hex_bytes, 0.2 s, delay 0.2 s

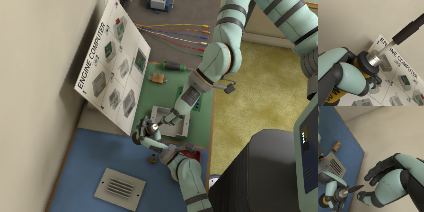R 74 667 362, -41 91 11, -47 -10 -88, 22, tips 13 22 104, 18 56 105, 3 57 105. L 9 781 410, -20 -13 97, 96 15 22, 0, tips 12 -40 101, 17 -35 103, 3 -37 102. Base. Camera 1736, 6 86 50, 100 -6 0

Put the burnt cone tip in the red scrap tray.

7FE7FE8C6800800800BBA800800800800800800800800800801808809800800800FFF800800800800800800800800800800800800
